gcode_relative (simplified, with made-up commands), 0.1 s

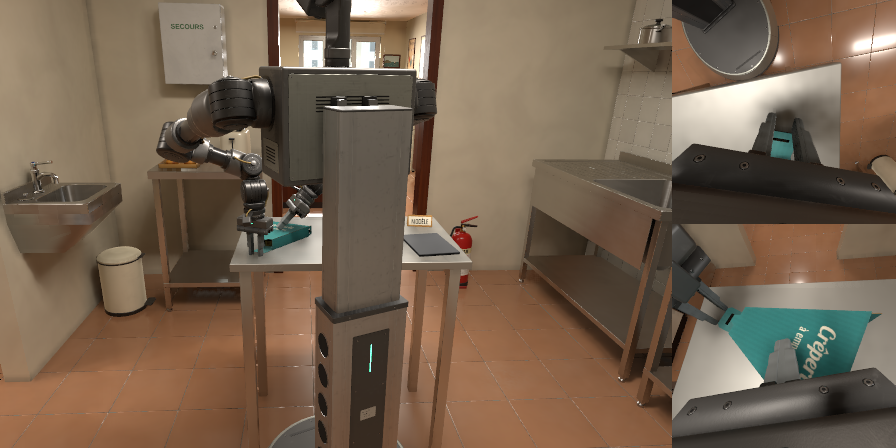R 477 12 56, 9 67 -74, 99 -13 0, 0. L 364 137 19, 0 0 -100, 72 70 0, 24. Base. Camera -1048 527 604, 85 -41 -32, -43 -90 2

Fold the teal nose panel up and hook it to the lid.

T1 G91 G1 X0.0 Y0.0 Z0.0 A0.0 B0.0 C0.0 S0.4
T2 G91 G1 X1.8 Y-2.3 Z2.7
